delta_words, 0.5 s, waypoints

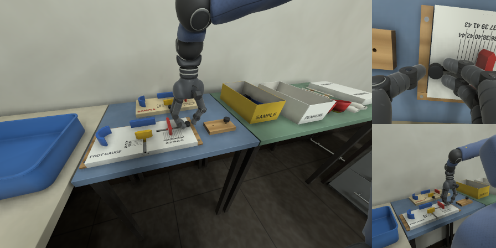R 8 291 417, -1 100 0, -96 -1 -29, 26, tips 0 -25 176, 15 23 177, -15 24 178. Base. Camera 335, 0 59 81, 100 0 0

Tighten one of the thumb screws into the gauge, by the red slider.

R left 2 up 1 away 3 ccw 55 open 1t500501500i500499500m500500500
